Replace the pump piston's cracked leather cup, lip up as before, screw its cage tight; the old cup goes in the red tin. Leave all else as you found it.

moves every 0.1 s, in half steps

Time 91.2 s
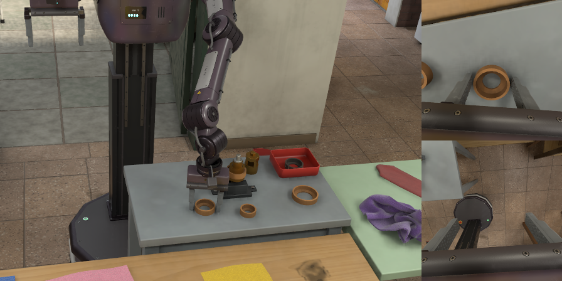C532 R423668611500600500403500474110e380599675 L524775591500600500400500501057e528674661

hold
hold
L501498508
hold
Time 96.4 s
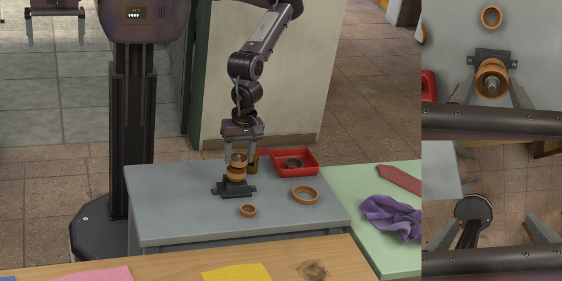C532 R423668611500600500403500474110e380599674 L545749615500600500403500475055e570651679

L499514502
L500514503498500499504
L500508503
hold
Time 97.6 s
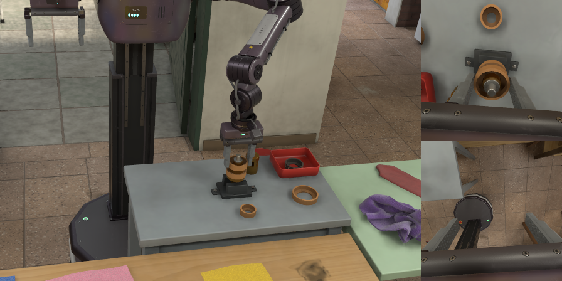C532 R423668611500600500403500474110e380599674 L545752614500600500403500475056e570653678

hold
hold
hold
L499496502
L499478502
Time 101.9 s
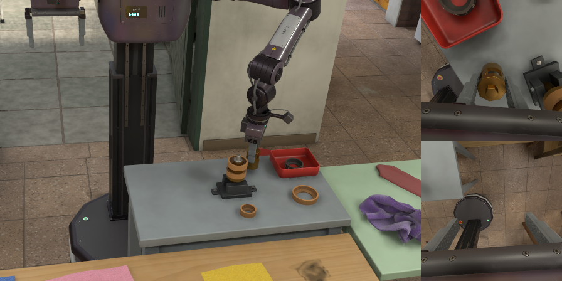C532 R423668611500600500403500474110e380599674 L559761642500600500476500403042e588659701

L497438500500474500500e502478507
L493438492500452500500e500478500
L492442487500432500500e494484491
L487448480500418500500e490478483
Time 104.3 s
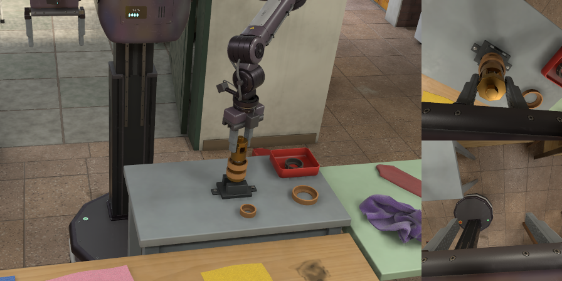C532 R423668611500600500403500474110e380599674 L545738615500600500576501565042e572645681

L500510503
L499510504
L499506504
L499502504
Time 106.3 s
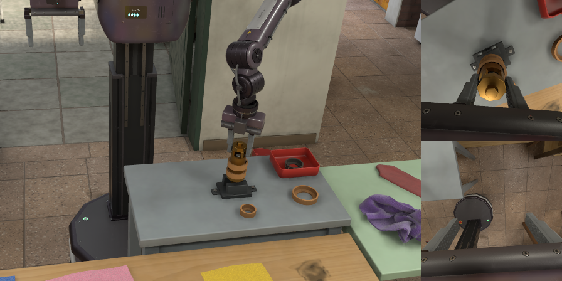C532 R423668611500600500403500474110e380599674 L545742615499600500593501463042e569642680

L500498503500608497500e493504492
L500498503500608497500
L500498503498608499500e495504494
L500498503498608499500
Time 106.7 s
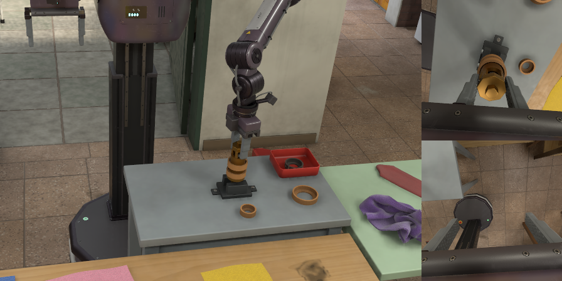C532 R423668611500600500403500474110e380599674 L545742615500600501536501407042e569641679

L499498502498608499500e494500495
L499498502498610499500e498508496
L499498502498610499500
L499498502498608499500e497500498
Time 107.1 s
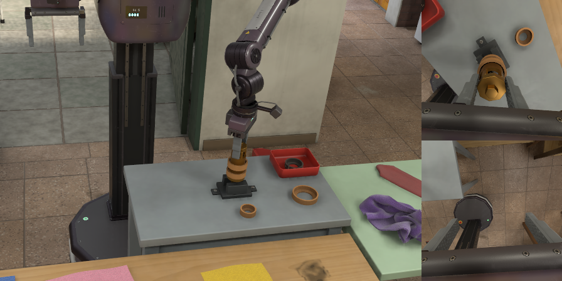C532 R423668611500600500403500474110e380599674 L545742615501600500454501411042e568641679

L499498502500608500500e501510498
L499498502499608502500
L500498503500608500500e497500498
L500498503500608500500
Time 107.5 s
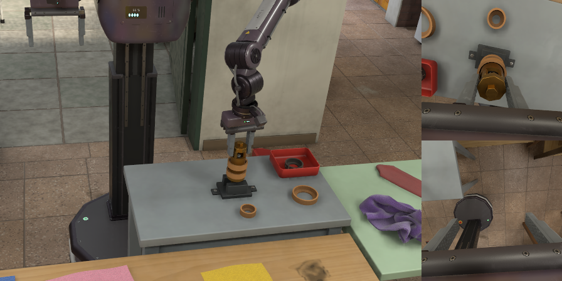C532 R423668611500600500403500474110e380599674 L545742615501600500403501474042e568641679

L500498503500608500500e498506496
L500498503500610500500e499512494
L500498503500610500500
L500500503500608500500e495504494
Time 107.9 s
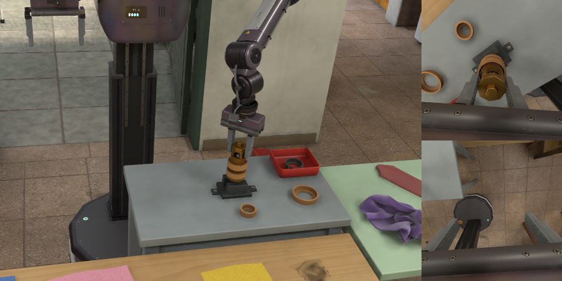C532 R423668611500600500403500474110e380599674 L545742615500600500416501555042e568641680

L500500503500608500500
L500500503500608500500e495506494
L500500503501608498500e496510495
L500500503501608498500
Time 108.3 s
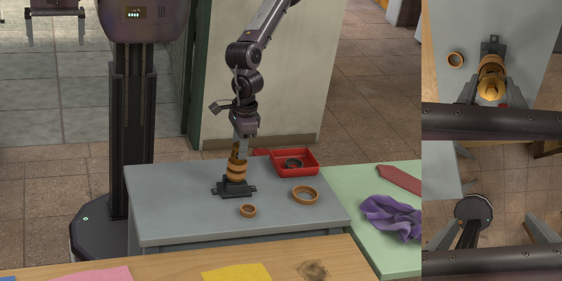C532 R423668611500600500403500474110e380599674 L545742615500600500484500599042e569642680

L500500503501608498500
L500500503501602498500
L500500503500562500500
L500500503500520500500
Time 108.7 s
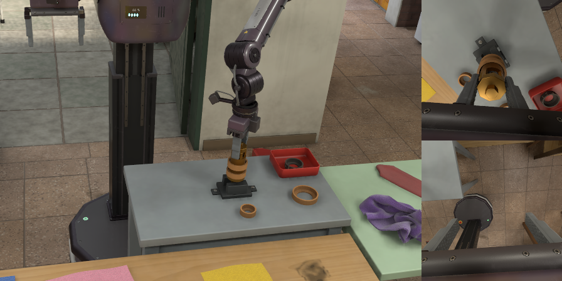C532 R423668611500600500403500474110e380599674 L545742615500600499541500591042e567638679

hold
hold
L500498503
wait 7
L500498503500500500511
hold
hold
hold
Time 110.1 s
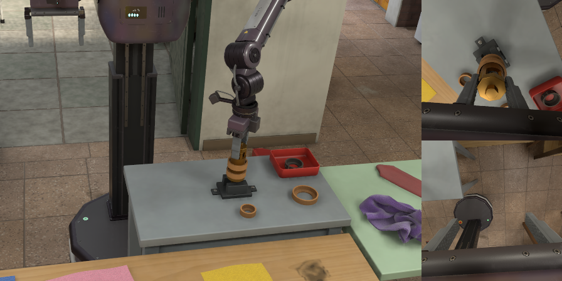C532 R423668611500600500403500474110e380599674 L545742615500600499541500591044e567638679

hold
hold
L500500503500490500500
L500500503500450500500
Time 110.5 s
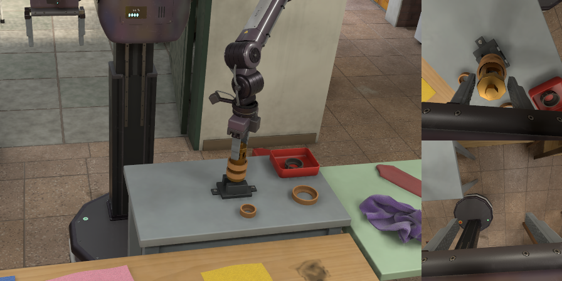C532 R423668611500600500403500474110e380599674 L545742615500600499539500592053e567638679

L500500503502410501500
L500500503500394500500
L499500502500392500500
L499500502500392500500
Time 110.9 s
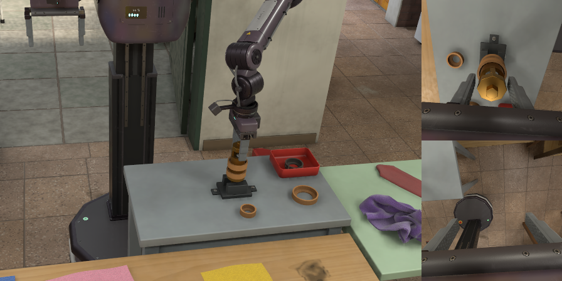C532 R423668611500600500403500474110e380599674 L545742615500600500475500597053e569644679

L499498504500392500500
L499498504500392500500
L500498503498392499500
L500500503498392499500e500512497
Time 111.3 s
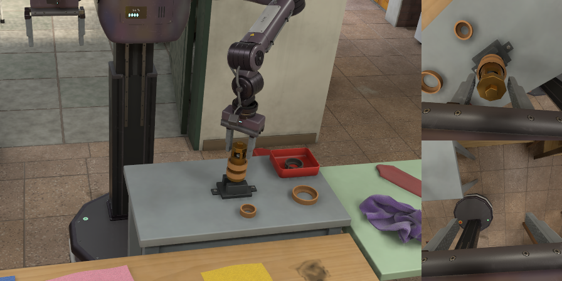C532 R423668611500600500403500474110e380599674 L545742615500600500407500537053e572649680

L500500503500392500500e497498498
L499498502500392500500
L499498502500392500500e497500498
L500498503500392500500e495498496
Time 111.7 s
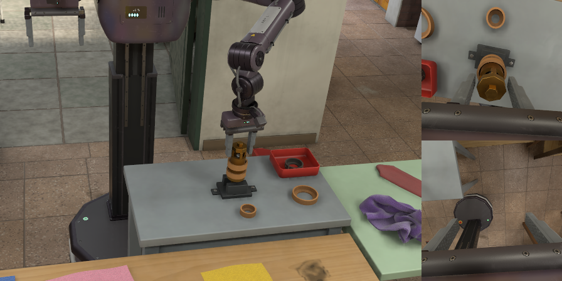C532 R423668611500600500403500474110e380599674 L545743615500600500410500456053e572649680

L499496502500392500500e497498498
L499498504500392500500e495504494
L500498503500392500500e497500498
L500500503500392500500e497500498
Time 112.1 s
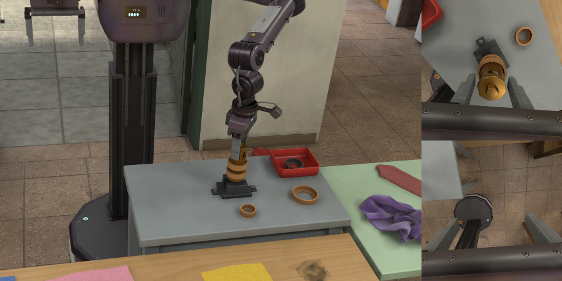C532 R423668611500600500403500474110e380599674 L545742615500600500463500407053e572649680

L499498502500392500500e493504492
L499498502500392500500e495506494
L500500503500392500500e497500498
L500500503500390500500e495500496
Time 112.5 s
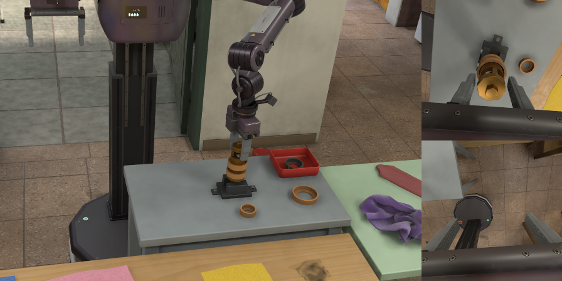C532 R423668611500600500403500474110e380599674 L545742615500600500543500410053e572649680

L500498503500390500500e497500498
L499498504500392500500e495506494
L499498504500392500500e495504494
L500498503500392500500e497500498
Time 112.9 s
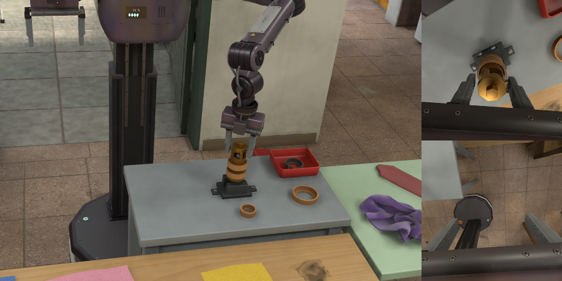C532 R423668611500600500403500474110e380599674 L545742615500600500598500483053e572649680

L499498502500392500500e497500498
L499498502500392500500
L500498503500402500500e501516498
L502500504500442500500
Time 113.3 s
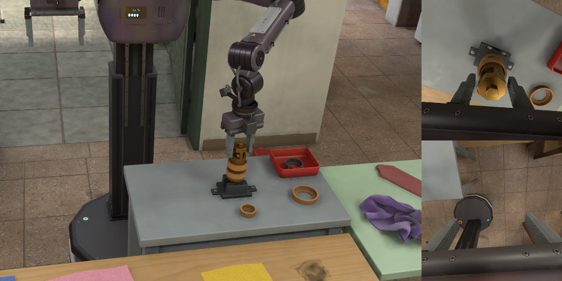C532 R423668611500600500403500474110e380599674 L545742615500600500581500559053e572651680

hold
L499498502
L499498502499500502481
hold
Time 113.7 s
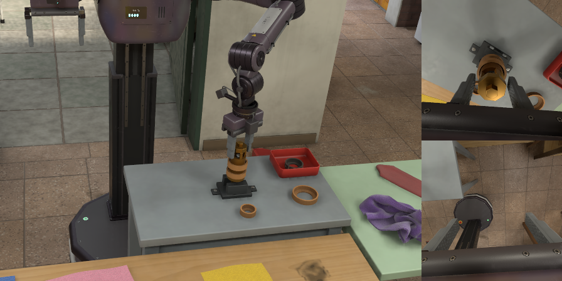C532 R423668611500600500403500474110e380599675 L545742615500600500576500565053e572651680

hold
hold
hold
hold
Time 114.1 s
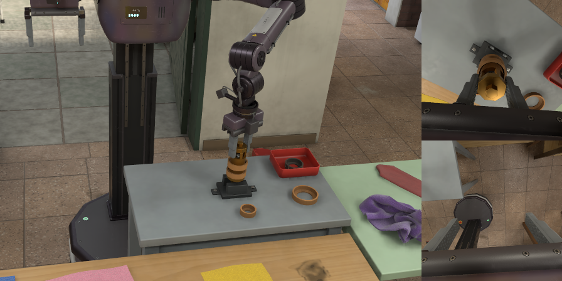C532 R423668611500600500403500474110e380599675 L545742615499600500576500565042e572651681

L500498503500512500500
L500498503498552499500
L500498503498590499500e489484492
L500498503500604500500
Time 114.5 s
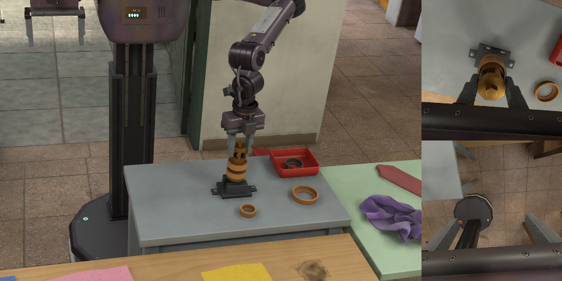C532 R423668611500600500403500474110e380599674 L545742615500600500595500533042e572649680

L500500503500608500500e484476491
L500500503498608499500
L500500503498608499490
L500500503500608497500
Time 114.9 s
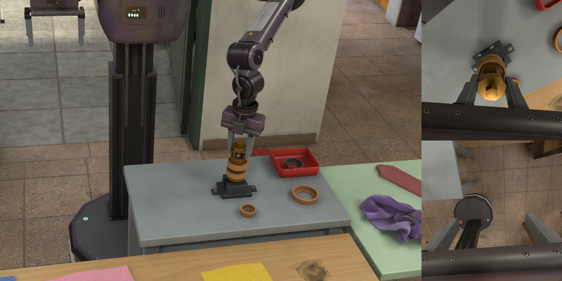C532 R423668611500600500403500474110e380599674 L545742615499600500592500462042e570644680

L500500503500608497500
L500500503498608499500
L500500503498610499500e495498496
L500500503498610499500
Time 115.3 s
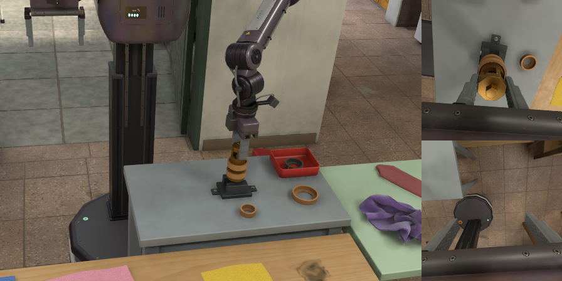C532 R423668611500600500403500474110e380599674 L545742615500600500523500403042e569642679

L500500503498608499500e498506496
L500500503498608499500e500508497
L500500503500608500500e498508496
L500500503499608502500e498506496
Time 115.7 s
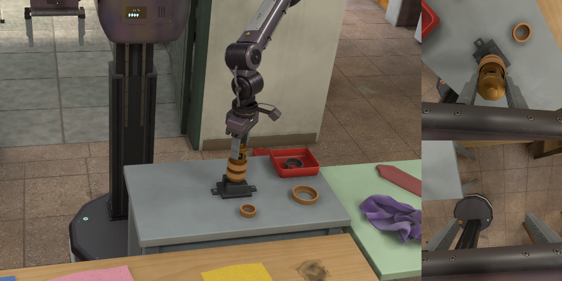C532 R423668611500600500403500474110e380599674 L545742615500600500443500418042e569642679

L500500503499608502500
L500500503499608502500e498502499
L500500503499608502500e500510497
L500500503499610502500e498506496
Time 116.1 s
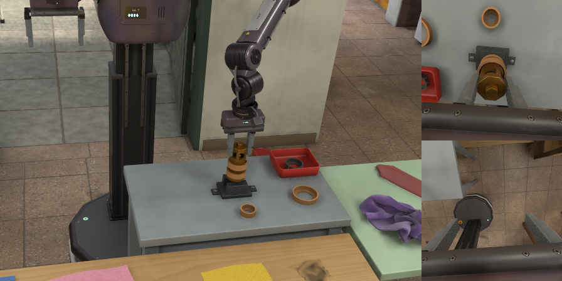C532 R423668611500600500403500474110e380599674 L545743615500600500401500486042e568642679

L499500502499610502500e498506496
L499500502500608500500
L500500503500608500500e498506496
L500500503500608500500
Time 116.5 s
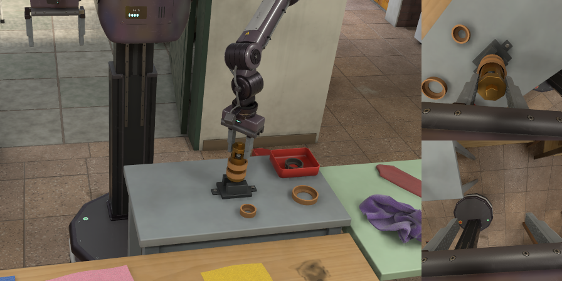C532 R423668611500600500403500474110e380599674 L545743615500600500417500556042e569642679

L500500503500608500500e496506495
L500500503500608500500e498508496
L500500503500610500500e493504492
L500500503500608500500
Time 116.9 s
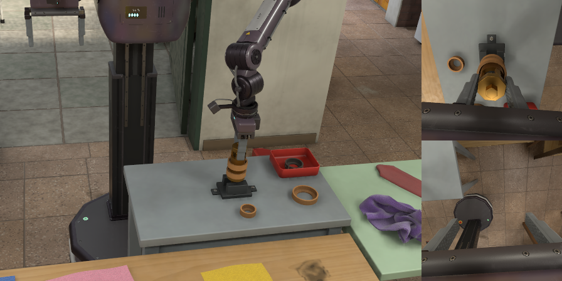C532 R423668611500600500403500474110e380599674 L545743615500600500497500600042e569642679

L500500503500598500500
L500500503500558500500
hold
L500500503500502500500
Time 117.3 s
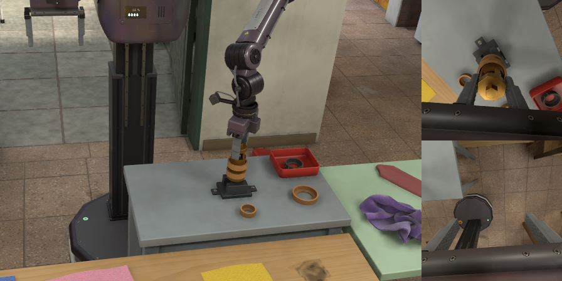C532 R423668611500600500403500474110e380599674 L545743615500600500542500591042e567639679

hold
L500500503500500500511
hold
hold
hold
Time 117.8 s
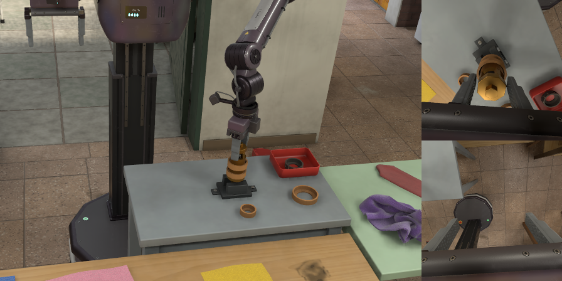C532 R423668611500600500403500474110e380599674 L545743615500600500542500591053e567639679

hold
hold
L499498502500490500500
L499498502500450500500
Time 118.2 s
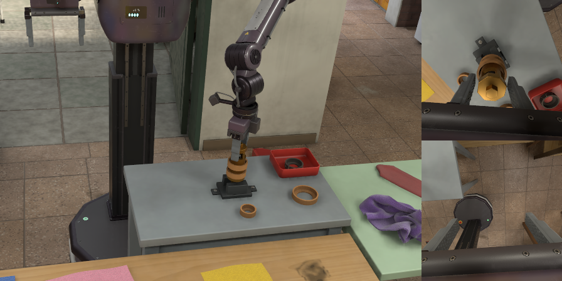C532 R423668611500600500403500474110e380599674 L545743615500600500534500594053e567639679

L500498503500410500500
L500500503500394500500
L500500503500392500500
L500498503500392500500
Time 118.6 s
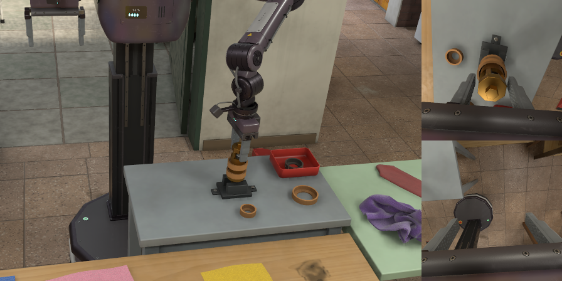C532 R423668611500600500403500474110e380599674 L545743615500600500456500590053e570645680

L500498503500392500500
L500498503500392500500
L499498504500392500500e503516500
L498500503500392500500e496508495
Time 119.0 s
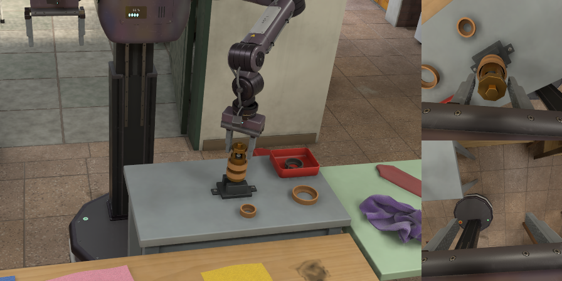C532 R423668611500600500403500474110e380599674 L545743615500600500407500537053e572649680

L499498502500392500500e495506494
L500498503500392500500e495500496
L500500503500392500500e495500496
L500498503498392499500e497498498
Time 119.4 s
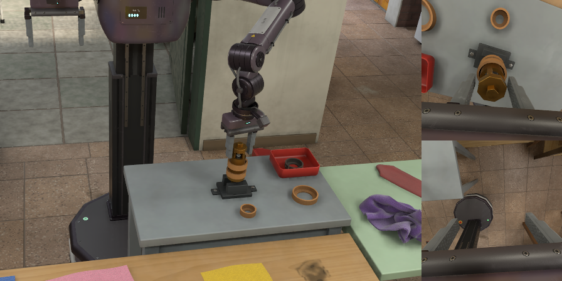C532 R423668611500600500403500474110e380599674 L545743615500600500415500447053e572650680

L499498502500392500500
L500498503500390500500e493504492
L500498503500390500500e495498496
L499498502500392500500e494496495
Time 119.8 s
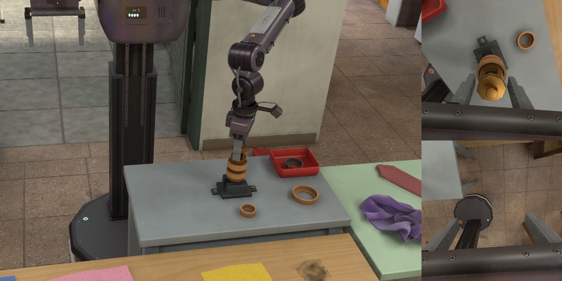C532 R423668611500600500403500474110e380599674 L545743615500600500483500401053e572650680

L499498504500392500500
L499498502500392500500e495504494
L500500503500392500500e495496496
L500498503500392500500e494494495
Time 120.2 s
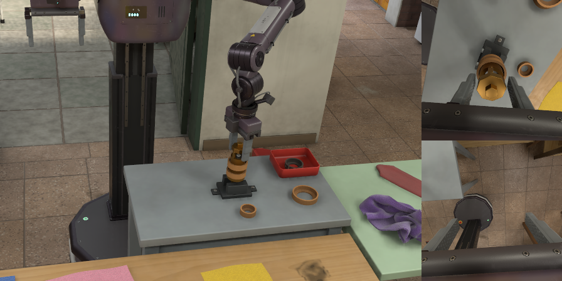C532 R423668611500600500403500474110e380599674 L545743615500600500561500421053e572649680

L500498503500392500500
L499498502500392500500e495498496
L499500504500392500500
L500496503500392500500e497498498
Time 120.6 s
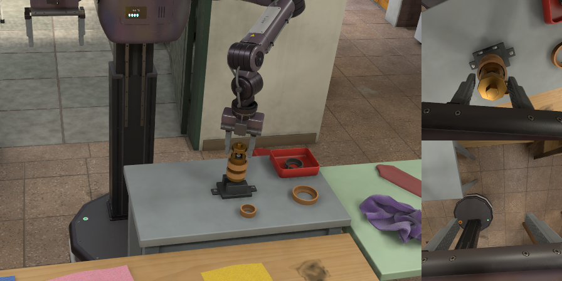C532 R423668611500600500403500474110e380599674 L545743615500600500598500482053e572650680

L502498504500392500500
L500498503500392500500e498514496
L500500503500402500500
L499500502499442502500
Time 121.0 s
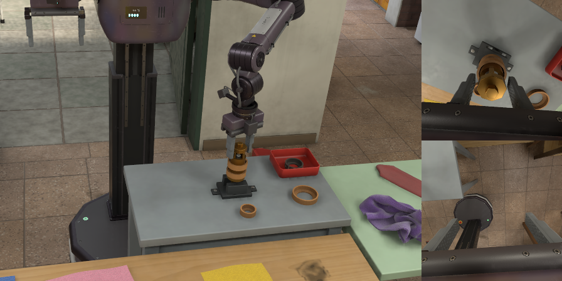C532 R423668611500600500403500474110e380599674 L545743615500600500578500562053e572652680

L500500503499482502500
L500498503500498500500
L500498503500500500481
hold
hold
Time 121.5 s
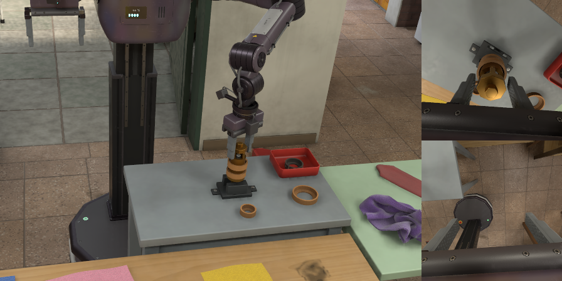C532 R423668611500600500403500474110e380599674 L545743615500600500576500565053e573652681

hold
hold
hold
L499498504500510500500
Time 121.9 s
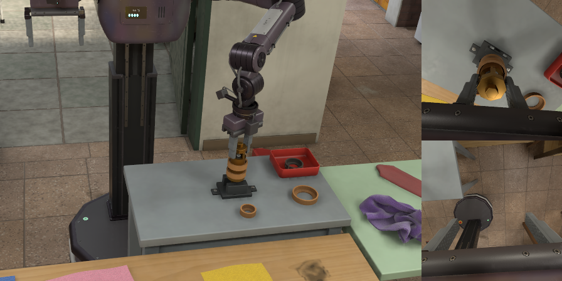C532 R423668611500600500403500474110e380599674 L545743615500600500576500565042e573652681

L499498504500552500500
L499500504500590500500e489484492
L499500504500606500500
L500500503500608500500
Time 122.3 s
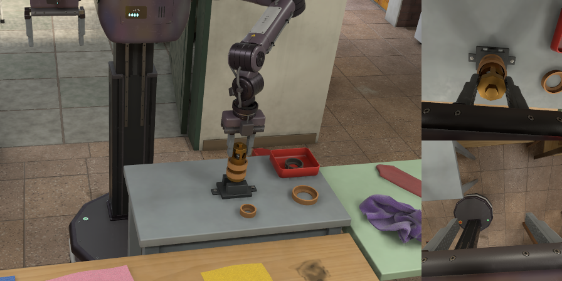C532 R423668611500600500403500474110e380599674 L545743615500600500599500513042e572649680

L500500503500608500500e486478492
L500500503498608499500
L500500503498608499500
L500500503498610499500
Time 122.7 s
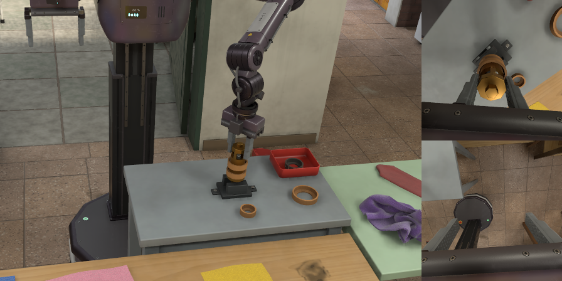C532 R423668611500600500403500474110e380599674 L545743615500600500576500435042e570644680

L500500503498608499500
L500500503498608499500e490496493
L500500503498610499500e497500498
L500500503498610499500e498506496
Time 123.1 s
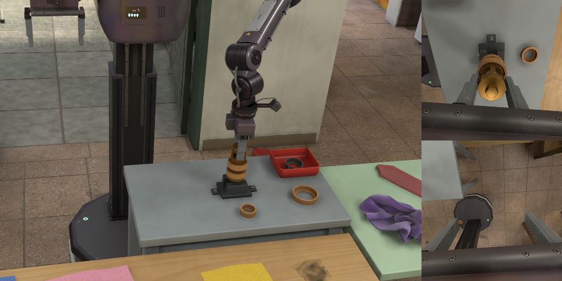C532 R423668611500600500403500474110e380599674 L545743615500600500502500400042e569642679

L500500503498608499500
L502500501500608500500e497502498
L502500501500608500500
L502500501500608500500e497502498
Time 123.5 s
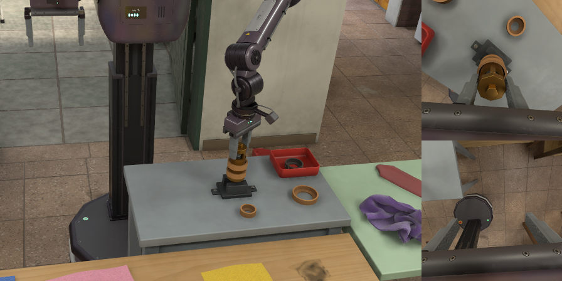C532 R423668611500600500403500474110e380599674 L545743615500600500435500424042e568642679

L502500501499608502500e500506497
L502500501499608502500e498504496
L502500501499608502500e498506496
L499500502500608500500e500510497
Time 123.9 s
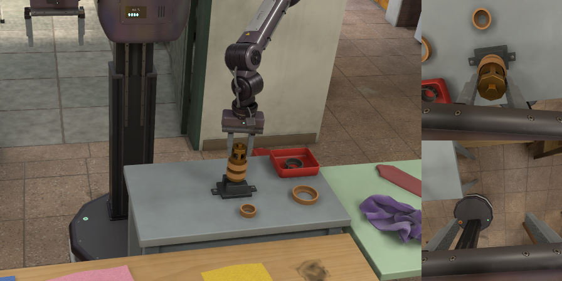C532 R423668611500600500403500474110e380599674 L545743615500600500400500507042e568642679

L499500502500608500500
L499500502500608500500e494500495
L499500502500610500500e496506495
L499500502500610500500e498506496
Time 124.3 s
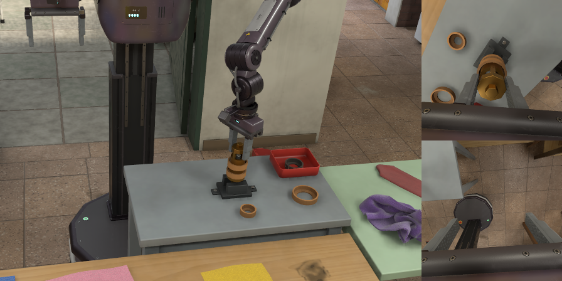C532 R423668611500600500403500474110e380599674 L545743615500600500438500579042e569642679

L499500502500608500500
L499500502500608500500
L499500502500608500500
L499500502500598500500
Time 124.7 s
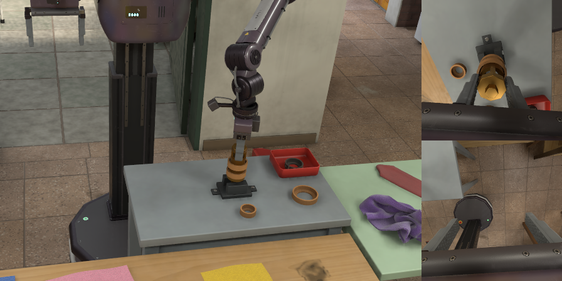C532 R423668611500600500403500474110e380599674 L545743615500600500517500599042e567639679

L499500502500558500500
hold
L500500503500502500500
hold
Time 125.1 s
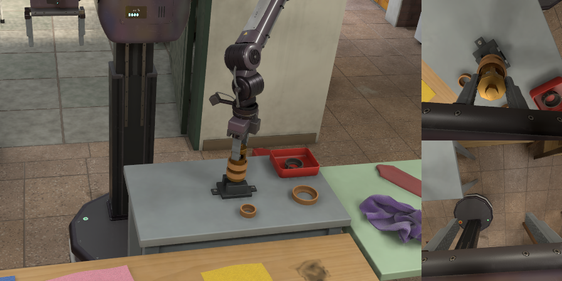C532 R423668611500600500403500474110e380599674 L545743615500600500542500591042e566637679

L499500502500500500511
hold
hold
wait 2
L500500503
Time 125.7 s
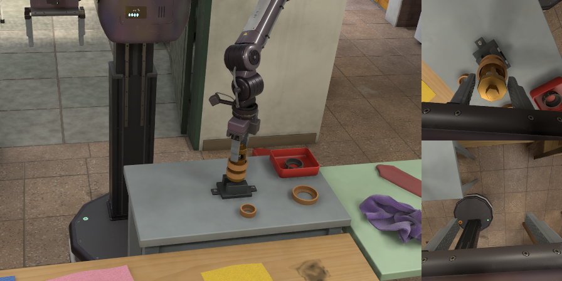C532 R423668611500600500403500474110e380599674 L545744615500600500542500591053e566637679

L500498503500490500500
L499498504500450500500
L500498503500410500500
L502500504500394500500
